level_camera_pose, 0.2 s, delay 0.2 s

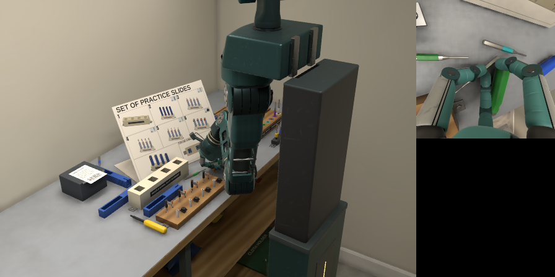R 9 902 1513, 7 90 43, 93 -22 31, 13, tips 0 -7 150, 23 13 153, -8 5 150. Base. Camera 922, -1 46 89, 100 2 0
R502725628507590543593478531013t500500500i500500500m500500500 B500500500

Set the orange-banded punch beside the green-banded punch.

R502725628507590543593478530025t500487501m493504500
